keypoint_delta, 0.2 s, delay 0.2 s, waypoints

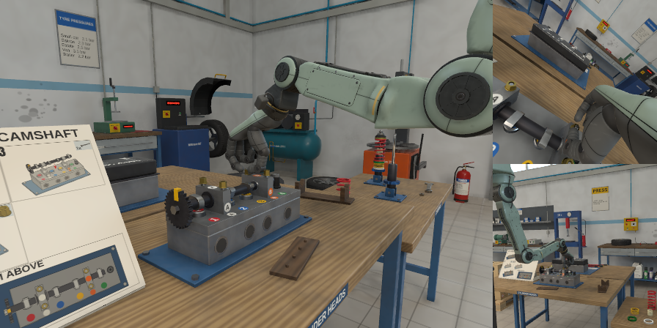R 1 155 757, 0 100 1, -73 0 68, 6, tips 24 38 128, 23 76 131, 8 52 90, -13 48 80. Camera 1138, 0 17 99, 100 1 0

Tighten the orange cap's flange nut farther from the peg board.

R502501500508500505490500493t498498501i500500500m500500500r500500499
